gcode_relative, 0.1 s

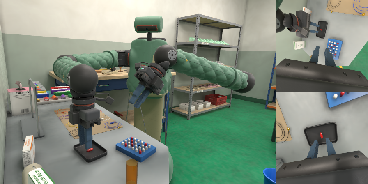R 1007 -100 39, 0 0 -100, 59 81 0, 26. L 916 45 160, 46 -46 -76, -60 48 -64, 19. Camera 1490 143 322, -97 -15 -21, -16 99 3

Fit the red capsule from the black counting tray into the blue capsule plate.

T1 G91 G1 X0.2 Y1.0 Z-5.7 A0.0 B0.0 C-0.5 S25.9
T2 G91 G1 X0.0 Y0.1 Z0.3
